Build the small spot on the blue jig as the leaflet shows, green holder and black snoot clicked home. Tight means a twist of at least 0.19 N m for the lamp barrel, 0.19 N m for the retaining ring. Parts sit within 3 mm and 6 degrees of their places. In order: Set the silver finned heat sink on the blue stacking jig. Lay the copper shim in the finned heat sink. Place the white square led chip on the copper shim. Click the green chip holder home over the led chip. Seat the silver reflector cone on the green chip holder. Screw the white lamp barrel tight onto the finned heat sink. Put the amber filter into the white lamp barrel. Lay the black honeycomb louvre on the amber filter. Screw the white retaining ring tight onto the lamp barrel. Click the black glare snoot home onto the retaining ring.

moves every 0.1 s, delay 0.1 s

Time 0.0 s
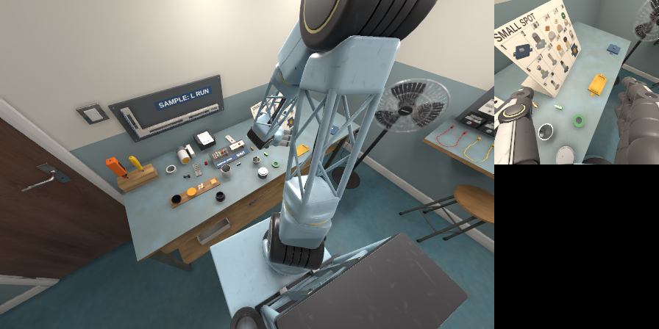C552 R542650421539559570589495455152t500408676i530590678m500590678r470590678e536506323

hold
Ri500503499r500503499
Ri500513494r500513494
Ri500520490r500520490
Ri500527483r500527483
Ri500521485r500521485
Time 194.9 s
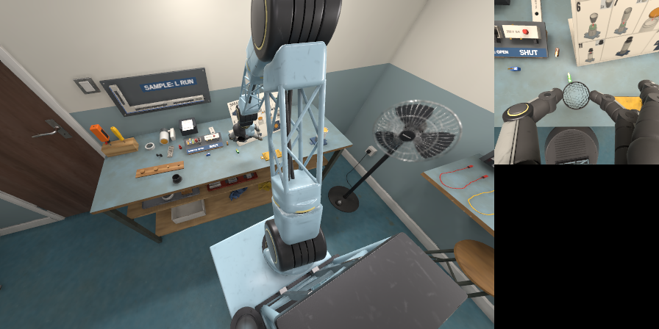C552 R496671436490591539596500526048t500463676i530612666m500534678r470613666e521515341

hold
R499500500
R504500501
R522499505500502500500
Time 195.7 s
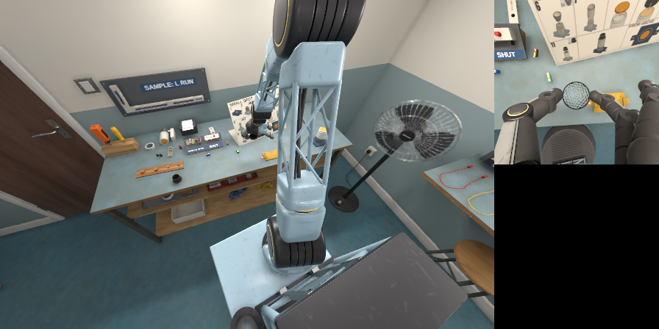C552 R514670440492591540598499521048t500463676i530612666m500534678r470613667e530515342

R554499512501505500500
R556499512501505500500
R556498513501505499500
R555498512501505499500e531506503
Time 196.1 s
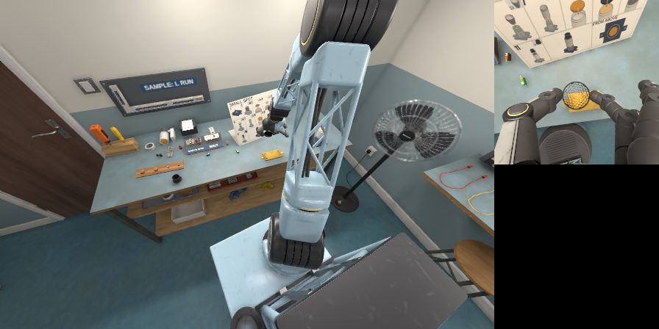C552 R537669445495591541599499514048t500463676i530612666m500534678r470613667e543516344

R555499512500505500500e531507503
R556500512500505500500e528507504
R555499513501506499500e526508504
R554500512502506499500e525508504
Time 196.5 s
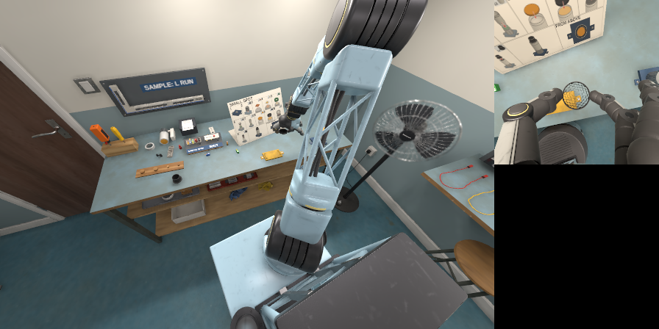C552 R561669451498591541600499507048t500463676i530612666m500534678r470613667e556519346

R555500512502506500500
R555500513501506500500
R555501512501507499500
R555502512502507499500
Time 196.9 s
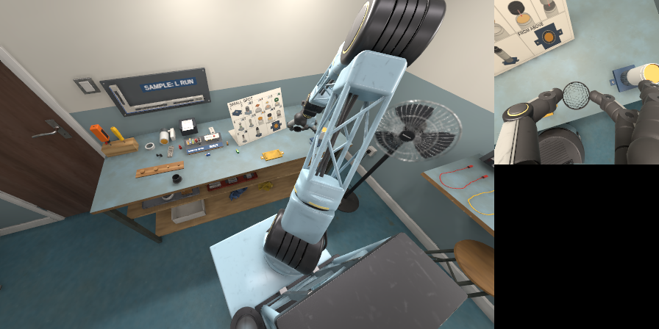C552 R584669456502590543600499498048t500463676i530612666m500534678r470613667e567523348

R554503512502508500500
R555504512502509500500
R554506512503510499500
R551510511504512499500
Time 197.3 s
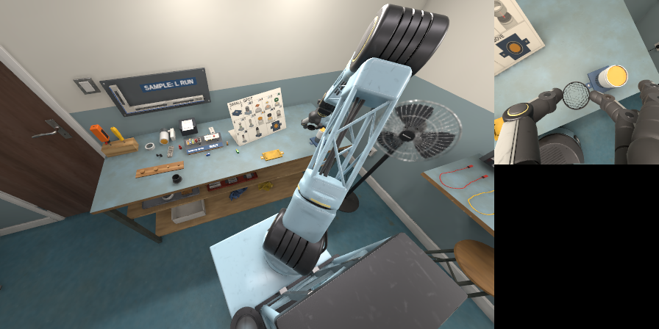C552 R607670462507590544599499486048t500463676i530612666m500534678r470613667e576529351

R548513511504513500500
R537514508504512500500
R523512505503509499500
R509506502502505499500
